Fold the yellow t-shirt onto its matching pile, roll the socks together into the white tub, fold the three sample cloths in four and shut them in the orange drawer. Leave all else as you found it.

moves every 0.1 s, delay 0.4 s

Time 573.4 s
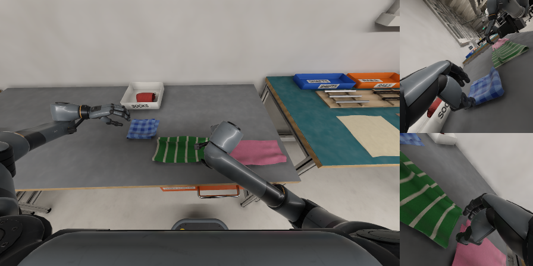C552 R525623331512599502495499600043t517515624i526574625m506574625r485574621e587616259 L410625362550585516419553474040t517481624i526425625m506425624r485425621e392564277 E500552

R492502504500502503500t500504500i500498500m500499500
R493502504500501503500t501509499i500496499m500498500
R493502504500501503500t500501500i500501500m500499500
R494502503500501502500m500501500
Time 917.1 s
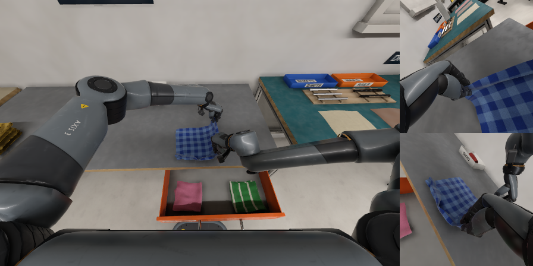C552 R528637328500600499452500588000t514537624i524549624m506552625r487547621e619553283 L527639378500600500405500468000t516458624i524447625m506448626r487452621e450551312 E500552

R514511499500502500500 L514511500501499500500
R513509499500502500500 L513510501
R512508499 L511508501
R507505500 L506505500
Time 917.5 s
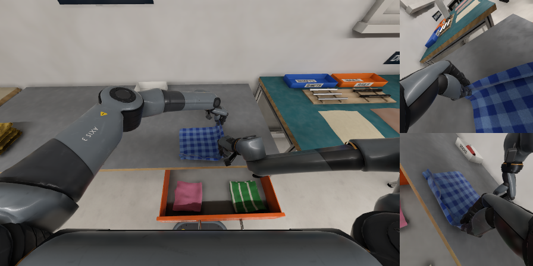C552 R535643328500600499455501590000t515537624i524549624m506552625r487547621e622555279 L535645377500600500406500467000t516458624i524447625m506448626r487452621e458557311 E500552

hold
hold
hold
hold
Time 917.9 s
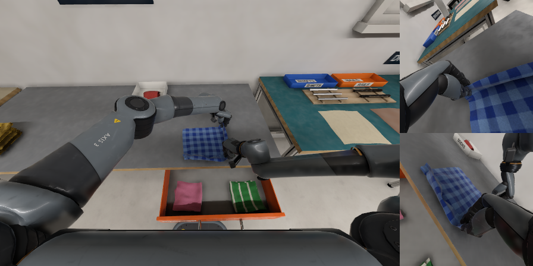C552 R540647328500600500457501590000t514537624i524549624m506552625r487547621e624556275 L540649377500600501406500466000t516458624i524447625m506448626r487452621e465562310 E500552

hold
R500500499t504517494i499491496r500501500 L501500500499500500500t502483494i499511496m500506497r500499500
R500500498t503508497i500500499m500501499r499507501 L502500501t501495497i500501499m500497499r499491501
R501500497t503495499i501512501m500511499r499513501 L503499501500499500500t500513500i501484501m500489499r498479502
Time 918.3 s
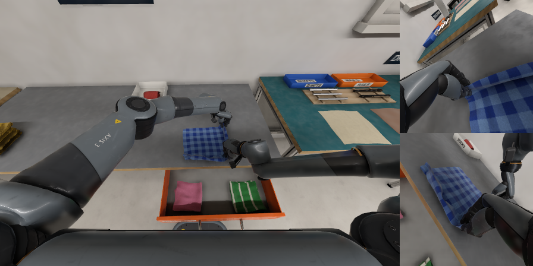C552 R541647328501600500457501590000t514537624i524549624m506552625r487547621e625556275 L540649377500600501406500466000t516458624i524447625m506448626r487452621e466562309 E500552

R501500497t502489500i502520501m500512500r498520500 L502499500t500523500i502479500m500476501r498478501
R502499497500501501500t502486500i502519500m500515500r499516500 L502499500t500524500i502481499m500480500r499486499
R502499497t500491500i501512499m500509500r499508499 L503500500t500514499m500488499r499492498
R502500497t500497500i500504499r500503499 L504500500r500495499
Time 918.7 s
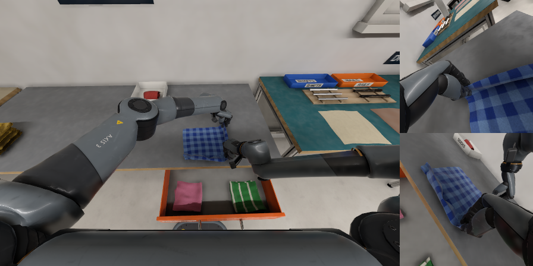C552 R541647328500600500457501590000t514536624i524549624m506553625r487551622e625556275 L541649378500600500406500466000t516458624i524446625m506446625r487447621e467563309 E500552

R501500497m500501500 L504500500499499500500t500501500i500499500
R501500497 L503499500
R501500497 L502499500r500499500
L502499500
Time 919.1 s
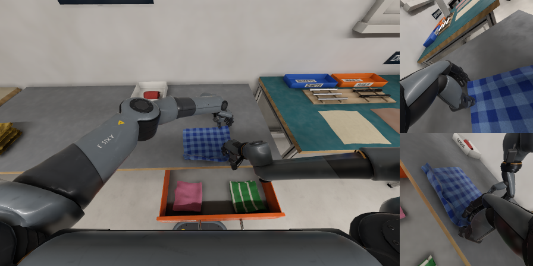C552 R541647326500600500458500591028t517524623i526569625m506569624r486568621e625556274 L542649378500600500406500465039t517481623i526425625m506425625r485428621e468563309 E500552

R501500498 L502500500
hold
hold
hold
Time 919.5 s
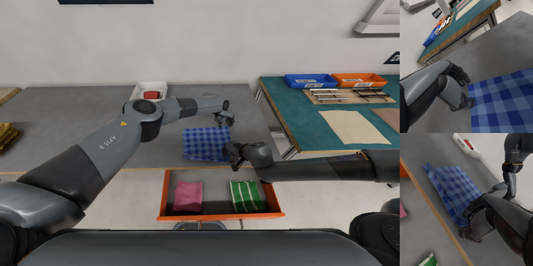C552 R542647325500600499458500591029t517524623i526569624m506569624r485569621e626556273 L543649378500600499407500464040t517482624i526425625m506424624r485425621e470563308 E500552

R499490500 L499492499500498500500e495487504
R499481501501500500500 L499485498501497500500
R500477501 L498481497501496500500
R500480500500501499500e502485498 L498484495500497500500
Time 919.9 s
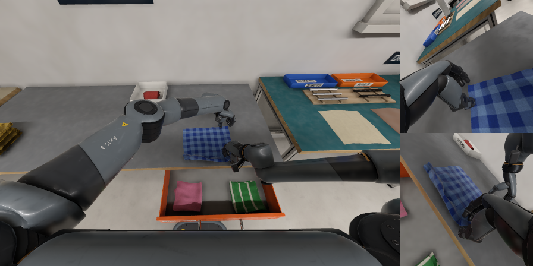C552 R542647325499600499458500591029t517524623i526569624m506569624r485569621e626556272 L544649378500600499407500464040t517482624i526425625m506424624r485425621e470564308 E500552

R500487500e500488501 L498490497500498500500
R500496500500500500500e500496500 L499497499
hold
hold
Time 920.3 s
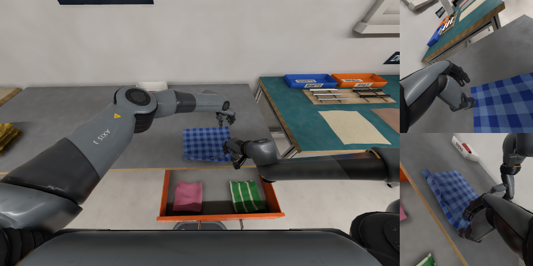C552 R542640325500600500458499591029t517524623i526569624m506569624r485569621e627552271 L543643377500600500408500460040t517482624i526425625m506424624r485425621e467556310 E500552

hold
Le495508501
Le488516500
L499500501e487520499
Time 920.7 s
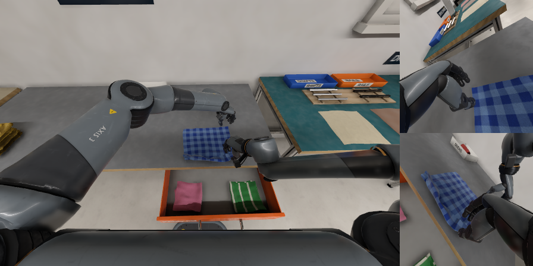C552 R542638325500600500459500591029t517524623i526569624m506569624r485569621e627549271 L543642377500600500409500459040t517482624i526425625m506424624r485425621e465553311 E500552

Le488522497
Le491524496
Le493525495
Le495526493
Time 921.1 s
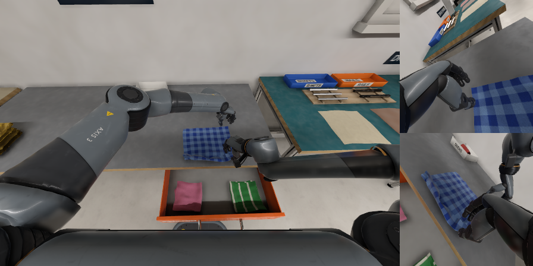C552 R542638325500600500459500591029t517524623i526569624m506569624r485569621e627549271 L543641377500600500409500459040t517482624i526425625m506424624r485425621e463556311 E500552

L499500500e497526492
Le501525491
Rt500502500m500499500r500499500 L499500500t500498500i500502500m500501500r500501500e503525490
R500499501500501500500t500505500i499494500m500496500r500496500 L493498498500497500500t500493500i499507500m500507500r501507500e491519492
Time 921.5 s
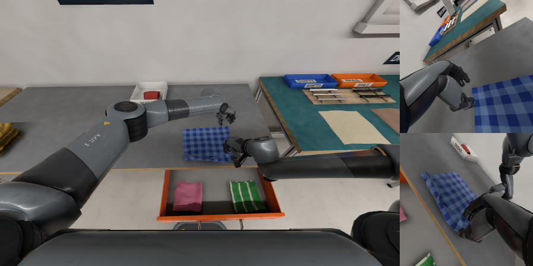C552 R542638325500600500459500591029t517524623i526569624m506569624r485569621e627549271 L543642377500600500409500459040t517482624i526425625m506424624r485425621e459566309 E500552

R500497503500502500500i499491500m500496500r500496500 L485495495500493500500t500488500i499512500m500511500r501512500
R499496505500503500500t500504500i500496500m500496500r500496500 L477492492500490500500t500489500i499512500m500512500r501512500
R498496505500504500500t500504500i500496500m500496500r500496500 L473492489500489500500t500499500i500502500m500501500r501506500
R498497506500504500500m500496500r500496500 L470492487500488500500t501495499i500504499m500501500r500504500
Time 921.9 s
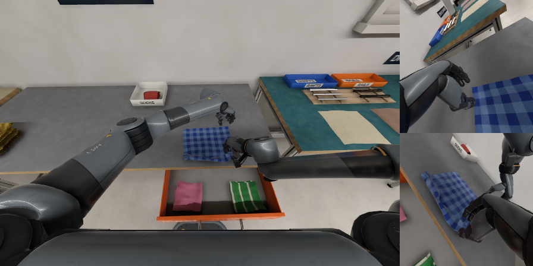C552 R542638325500600500459500591027t517525623i526569624m506569624r485569621e627549271 L543641376500600500409500459038t517480624i526426625m506425624r485425621e459577306 E500552

R498497506500504500500t500500499i500501500m500501500r500496500 L469493486500486500500t500498500i500503500m500504500
R498498507500505499500t500505499i500497500m500499500 L468494485500485500500t500496500m500505500
R498498508500505499500t500500501i500501500m500500501 L467495483499485500500t500501500i500501500m500501500
R498498509500505500500t500504499i500497499m500498499 L467497482499484500500t501493498i500504498m500501499
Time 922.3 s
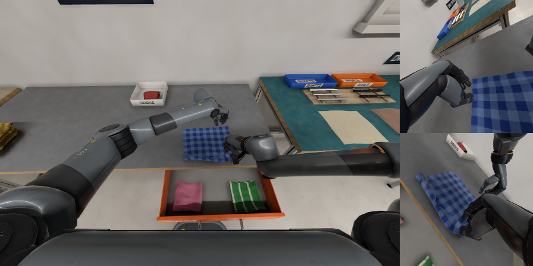C552 R542636327500600500463500593015t517531623i525562624m506563624r486563621e627549272 L533638373500600500416500445019t517471624i525436625m506434624r486438621e446581304 E500552

R497499509500505500500t500499501i500499500m500499500 L467499482500484500500t500499500i500501500m500501500
R497500510500504500500t500502500i500499500m500499500 L467501481500484500500t500495499i500503500m500502500
R496501510500504500500t501507498i500497499m500498499 L468503480499484501500t501491497i500505498m500503499
R496502509500505500500t500499500i500501500m500498500 L469504480499484501500t500501501i500499500m500501500
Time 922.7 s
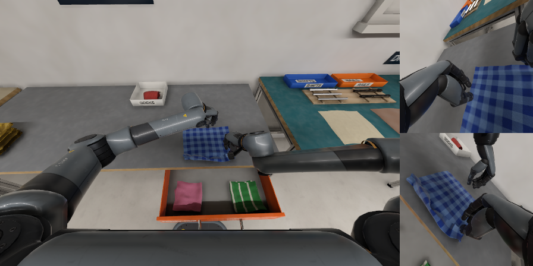C552 R541635331500600500470500595012t517533623i525561624m506563625r486560621e625550275 L519635366501600500430500428013t517468623i525440625m506438624r486439621e429586297 E500552

R496503510500504500500t500498501i500501501 L470506480499484501500
R495504510500504500500 L473507480499485500500t499506502
R495504509500504500500 L475507480499485500500
R495504508499503500500 L477508481499486501500
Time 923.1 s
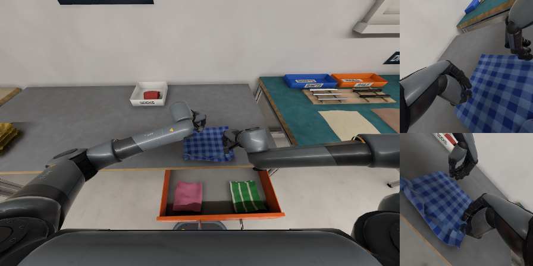C552 R539636335500600500477500597006t517538622i525558624m506561624r486560621e623552278 L505635357501600500450501413001t518460621i524445623m506441624r486439621e417590288 E500552

R495505508499503499500e492501511 L480509483499488501500
R496505508500503499500 L483509485499490501500e491502486
R496504507500502500500 L485508487499491500500
R497502504 L490505492499494500500
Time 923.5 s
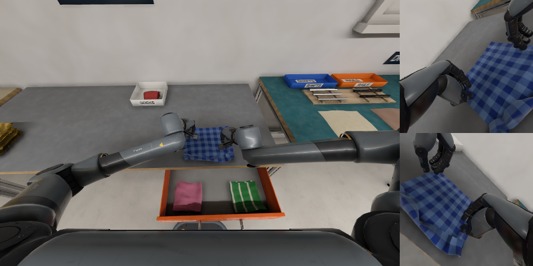C552 R537637339500600499482501598010t517534624i525560625m506560624r486560621e620554282 L493638348501600500471500404009t517466623i525441624m506440624r486439621e410594278 E500552

R499501501
hold
L501500500
hold
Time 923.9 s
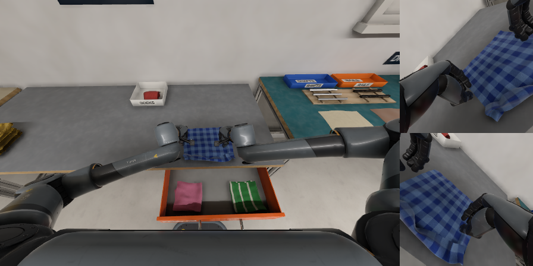C552 R536639342500600498486502599010t517534624i525560625m506560624r486560621e617555286 L486642342501600499486499401009t517466623i525441624m506440624r486439621e405596270 E500552

hold
R503502499500501500500 L502502499
R506505499500502500500 L505505499500499500500
R508507499500502500500 L508508499500498501500
R508508499500502500500 L509509499500498501500
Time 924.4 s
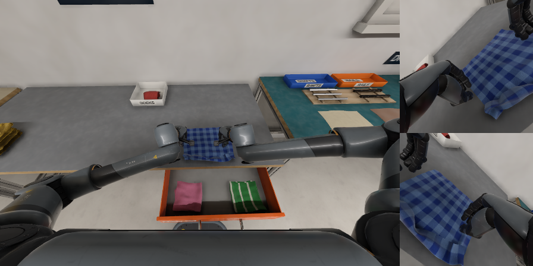C552 R535639342500600498486502599010t517534624i525560625m506560624r486560621e617556286 L485642342500600498486498401009t517466623i525441624m506440624r486439621e405596270 E500552

R508509499500502500500 L508509499500498500500
R508510498 L508510498500498500500
R507510499501501500500 L508511498
R506511499500502500500 L507510499500499500500
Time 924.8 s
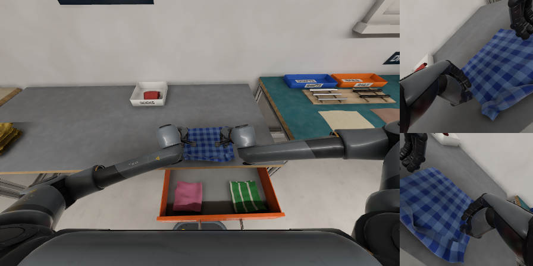C552 R537641342500600498488502599010t517534624i525560625m506560624r486560621e618556285 L488644342500600498488498401009t517466623i525441624m506440624r486439621e407598270 E500552

R505510499 L506509499
R504507500 L505508500
R502504500
hold
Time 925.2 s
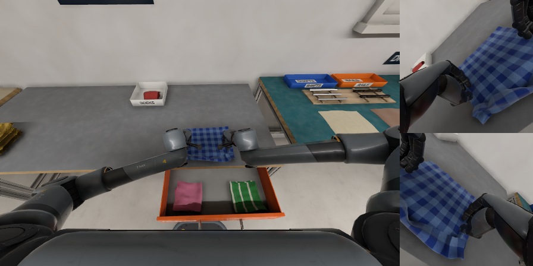C552 R541645341500600499490501599010t517534624i525560625m506560624r486560621e619558284 L491648341499600498490498400009t517466623i525441624m506440624r486439621e411601271 E500552

hold
hold
hold
R500500500 L500500499500499500500
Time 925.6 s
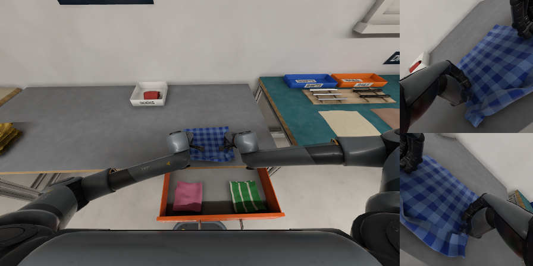C552 R543649341500600498491502600010t517534624i525560625m506560624r486560621e619560283 L493651341500600498491498400009t517466623i525441624m506440624r486439621e413602271 E500552

R500502500 L500503499
R500504500 L500505500
R500505500 L500506500
R500505500 L500506500
R500505500 L500507499
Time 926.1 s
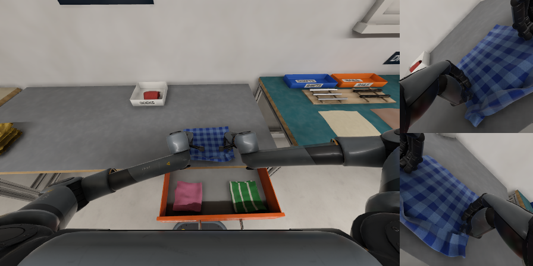C552 R542649341500600498491502600010t517534624i525560625m506560624r486560621e619560283 L493651341500600498492498400009t517466623i525441624m506440624r486439621e413602271 E500552

Li500498500
L499506500
Ri500501500 L499505500i500498501
Rt500499499
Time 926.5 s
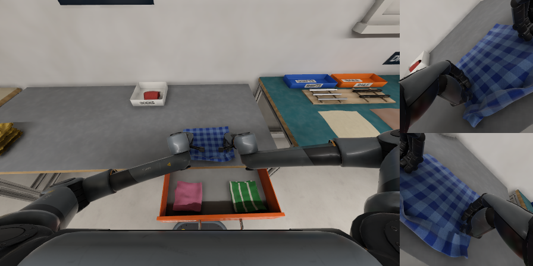C552 R542650342500600499491501600010t517534624i525560625m506560624r486560621e618561284 L493653341500600499492499400009t516466623i525441624m506440624r486439621e413603271 E500552

R501503499 L499504500t501501501
Lt501501501
Ri500501500 L500504500
Li500497501
Rt500502500i500499500r500496500 L500504500t501502500
Rt500506498i500496499m500498499r501494500
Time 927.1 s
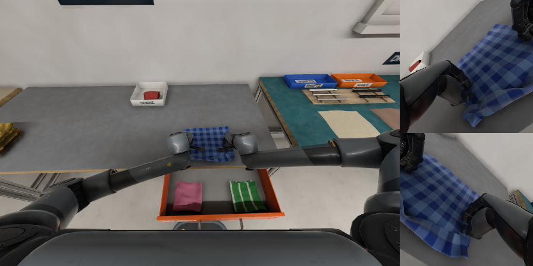C552 R542650342500600499491501600010t517533623i525560624m506560624r486560621e619561283 L493652341500600498492498400009t516466623i525441624m506440624r486439621e413603271 E500552

Rt501510497i500494498m500497499
R500503500t501509497
Rt500495502i500504501m500502501r500505500
Rt499490503i501508502m500505501r499507500 Li500496501m500499500
R501502500500500500500t499485503i501515503m500512502r499512500 L499503499t500508500i501489501m500493500r499494500
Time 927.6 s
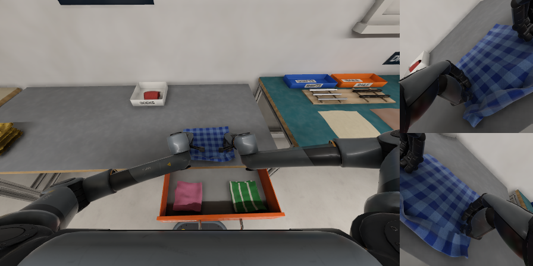C552 R542650342500600499491501600008t517535623i525559624m506559624r487557621e619561283 L493652341500600498492498400010t517467624i525441625m506440624r486439621e413603271 E500552

R501503499t499482501i502521502m500519501r499513500 L499504498t500515500i502482500m500488500r499490500
R501503497t500476500i503527500m500523500r499515500 L499504497t500522499i502475499m500485500r499488500
R501504497t500478499i503531498m500527498r498517500 L499504497t500523499i503471498m500484500r499485500
R501504498t500483500i503531496m500527497r498517500 L499504498t500525498i503470497m500480500r498482500
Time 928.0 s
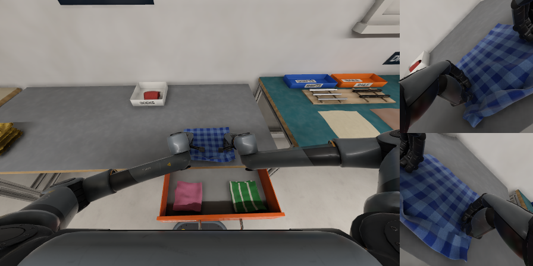C552 R542651341500600498491502600005t517536622i524557623m506558624r486559621e618562283 L493652341500600499492499400010t517467624i525441625m506440624r486439621e413603271 E500552

R501503498t500486500i503529494m500528496r498517500 L500504497t500523498i503472495m500476500r498481500
R501502497t500485500i501515498m500527495r499515500 L500504497t500524497i501490500m500470499r498483500
R501502496t501481498i500501503m500518498r498518500 L499504496t500512499i500496502m500468497r499485500
R501502497t501482495i499494504m500500503 Lt500504500m500473496r499486500
